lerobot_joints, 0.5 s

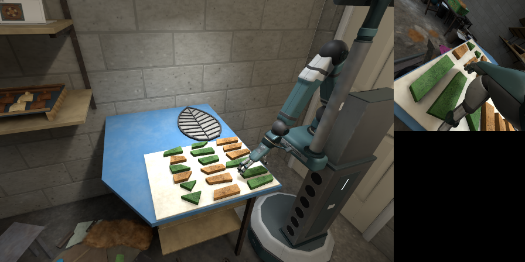R joints -94 19 140 -16 -3, 21 420 33, 3 0 -100, -11 99 0, 96, tips 15 -32 110, 21 126 109, 4 127 110. Torso joints 567. Base. Camera -556 930 711, 79 -28 -54, -32 -95 2
{"j1.pos": -93.5, "j2.pos": 19.1, "j3.pos": 139.7, "j4.pos": -15.8, "j5.pos": -3.2, "grip.pos": 100, "thumb_x.pos": 15.0, "thumb_y.pos": -31.6, "thumb_z.pos": 109.9, "index_x.pos": 21.1, "index_y.pos": 126.1, "index_z.pos": 109.4, "middle_x.pos": 3.9, "middle_y.pos": 127.1, "middle_z.pos": 109.9, "t1.pos": 566.8, "forward.pos": 0.0, "left.pos": 0.0, "turn_left.pos": 0.0}

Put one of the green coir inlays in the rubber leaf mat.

{"j1.pos": -93.5, "j2.pos": 21.2, "j3.pos": 139.6, "j4.pos": -17.8, "j5.pos": -3.2, "grip.pos": 100, "thumb_x.pos": 15.1, "thumb_y.pos": -29.4, "thumb_z.pos": 112.5, "index_x.pos": 21.0, "index_y.pos": 123.6, "index_z.pos": 112.0, "middle_x.pos": 3.9, "middle_y.pos": 126.9, "middle_z.pos": 111.3, "t1.pos": 566.8, "forward.pos": 0.0, "left.pos": 0.0, "turn_left.pos": 0.0}
